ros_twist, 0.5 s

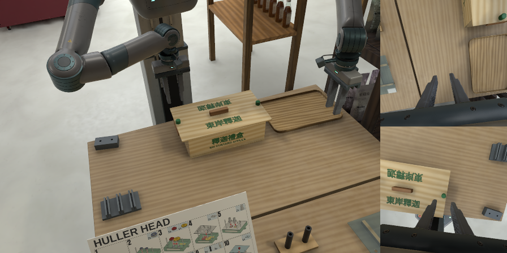R 365 -90 958, 0 0 -100, -9 -100 0, 40. L 665 401 950, 0 0 -100, -99 11 0, 35. Base. Camera 1349 -341 1692, -72 22 -66, 35 93 -8

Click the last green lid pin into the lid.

finished: true
